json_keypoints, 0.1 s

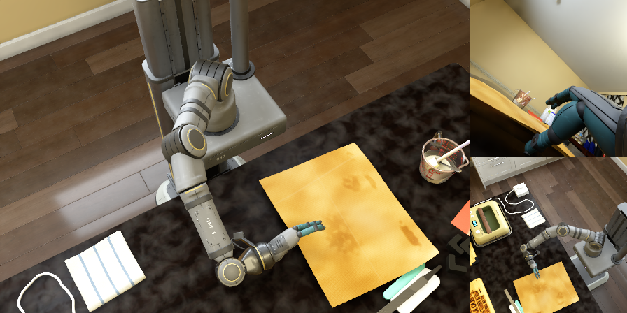R 542 10 52, -1 82 -57, 16 57 81, 71, tips 13 -4 105, 19 78 107, 3 81 107. Camera 939 -372 1217, -49 24 -84, 48 87 -3
{"arm": {"points": [543.1, -88.8, 120.5, 534.7, -16.2, 14.9, 549.0, 35.5, 88.8], "thumb": [12.7, -4.3, 104.9], "index": [18.6, 78.4, 107.3], "middle": [3.1, 80.9, 107.2]}}

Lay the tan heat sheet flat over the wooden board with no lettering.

{"arm": {"points": [534.5, -123.0, 120.1, 525.2, -53.1, 10.7, 541.1, 3.9, 92.1], "thumb": [12.8, -10.1, 103.1], "index": [17.8, 88.7, 104.5], "middle": [3.6, 89.3, 105.8]}}
